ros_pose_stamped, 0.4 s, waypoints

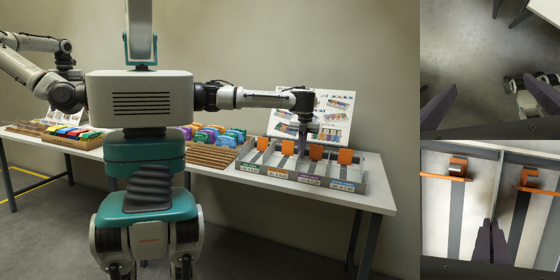R 196 -705 81, -1 1 -100, -61 -80 0, 2. L 396 332 291, 0 0 -100, 0 -100 0, 128. Base. Camera -916 -37 531, 93 -19 -30, -20 -98 2
right_pose: {position: {x: 0.1959, y: -0.7046, z: 0.0806}, orientation: {x: -0.947, y: 0.320, z: 0.004, w: 0.002}}
right_gripper: {position: 0.0019}
left_pose: {position: {x: 0.3958, y: 0.3316, z: 0.2914}, orientation: {x: -1.000, y: -0.001, z: 0.000, w: 0.000}}
left_gripper: {position: 0.1280}
base: {forward: 0.0000, left: 0.0000, turn_left: 0.000}

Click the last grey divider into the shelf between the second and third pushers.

right_pose: {position: {x: 0.1972, y: -0.7051, z: 0.0836}, orientation: {x: -0.947, y: 0.320, z: 0.002, w: -0.002}}
right_gripper: {position: 0.0280}
left_pose: {position: {x: 0.3958, y: 0.3321, z: 0.2914}, orientation: {x: -1.000, y: -0.001, z: 0.000, w: 0.000}}
